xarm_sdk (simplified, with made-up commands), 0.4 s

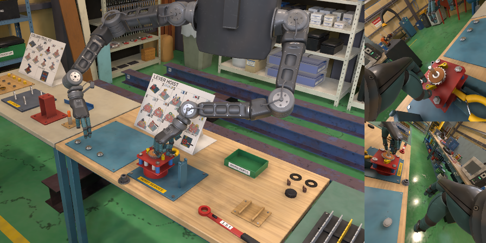R 438 -519 171, 0 0 -100, 70 71 0, 86, tips 15 -3 124, 24 96 126, 6 99 126, -10 40 66. L 396 -171 112, 2 -4 -100, -74 67 -4, 13, tips 15 -27 124, 15 -66 126, 6 -44 74, -10 -40 66. Base. Camera 1581 371 947, -83 -32 -46, -37 93 2
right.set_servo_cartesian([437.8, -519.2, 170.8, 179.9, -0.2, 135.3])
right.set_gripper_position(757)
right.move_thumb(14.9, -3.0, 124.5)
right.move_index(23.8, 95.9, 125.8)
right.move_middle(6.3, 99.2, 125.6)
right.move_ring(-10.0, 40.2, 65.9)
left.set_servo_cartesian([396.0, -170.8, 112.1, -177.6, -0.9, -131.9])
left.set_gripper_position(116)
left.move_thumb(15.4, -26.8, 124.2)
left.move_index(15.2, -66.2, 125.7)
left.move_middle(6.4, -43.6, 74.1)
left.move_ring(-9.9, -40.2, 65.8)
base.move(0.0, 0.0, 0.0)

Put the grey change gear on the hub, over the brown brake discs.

right.set_servo_cartesian([459.9, -433.6, 144.4, 180.1, -0.2, 127.3])
right.set_gripper_position(447)
right.move_thumb(14.9, 16.8, 124.8)
right.move_index(23.7, 79.6, 126.1)
right.move_middle(6.2, 80.5, 125.5)
right.move_ring(-10.1, 40.0, 65.8)
left.set_servo_cartesian([401.4, -103.6, 166.3, -178.4, -0.2, -139.1])
left.set_gripper_position(106)
left.move_thumb(15.4, -27.8, 124.2)
left.move_index(14.8, -66.0, 125.8)
left.move_middle(6.3, -43.7, 74.3)
left.move_ring(-9.9, -40.2, 65.9)
base.move(0.0, 0.1, 0.0)
